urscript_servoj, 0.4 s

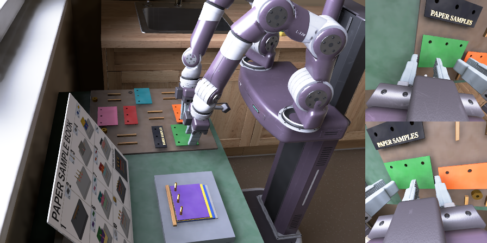R joints -21 10 47 102 44 18 -20, 367 -21 851, 7 25 -97, -1 -97 -25, 37. L joints -10 4 53 102 46 20 -33, 368 83 850, 8 -26 -96, 0 -97 26, 37. Torso joints 667. Base. Camera 623 941 1555, -20 -79 -59, -98 19 8
servoj([-0.3655, 0.1731, 0.8160, 1.7717, 0.7710, 0.3061, -0.3482]) # right
rq_move(155) # right
servoj([-0.1664, 0.0771, 0.9174, 1.7808, 0.8041, 0.3437, -0.5837]) # left
rq_move(155) # left
set_torso([0.667])
set_base([0.000, 0.000, 0.0000])

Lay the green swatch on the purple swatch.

servoj([-0.3767, 0.1750, 0.9311, 1.6827, 0.8815, 0.2853, -0.4590]) # right
servoj([-0.1898, 0.1122, 0.9876, 1.7086, 0.8716, 0.3251, -0.6348]) # left
set_base([0.000, 0.000, 0.0001])
